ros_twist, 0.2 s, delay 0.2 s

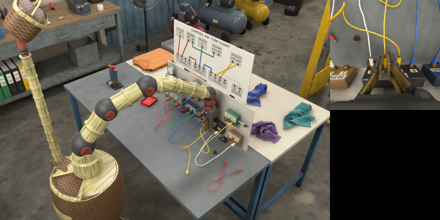R 732 -332 96, 10 -3 -99, 22 98 0, 11. Base. Camera -585 -1046 1394, 61 50 -61, 62 -78 -2

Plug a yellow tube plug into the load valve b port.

twist: {linear: {x: -0.002, y: 0.000, z: 0.002}, angular: {x: 0.00, y: 0.00, z: 0.00}}
gripper: {position: 0.026}
cmd_vel: {linear: {x: 0.000, y: 0.000}, angular: {z: 0.00}}
